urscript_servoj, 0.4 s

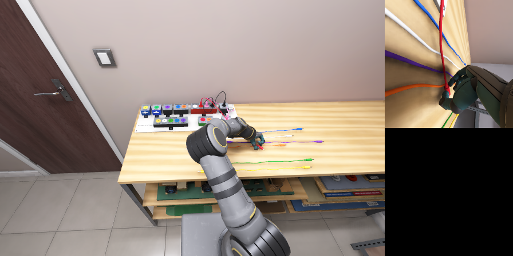R joints -35 57 -55 99 -12 35 44, 469 -207 4, -46 -40 -79, 66 -75 0, 6, tips 15 26 91, 15 53 92, 5 36 62. Torso joints 548. Base. Camera 20 156 645, 68 -3 -73, -4 -100 0
servoj([-0.6025, 1.0029, -0.9652, 1.7347, -0.2099, 0.6146, 0.7647])
rq_move(236)
set_thumb([0.015, 0.026, 0.091])
set_index([0.015, 0.053, 0.092])
set_middle([0.005, 0.036, 0.062])
set_torso([0.548])
set_base([0.000, 0.000, 0.0000])

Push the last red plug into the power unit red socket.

servoj([-0.6011, 1.0026, -0.9648, 1.7330, -0.2099, 0.6157, 0.7635])
rq_move(240)
set_thumb([0.015, 0.028, 0.091])
set_index([0.015, 0.051, 0.092])
set_base([0.000, 0.000, -0.0001])
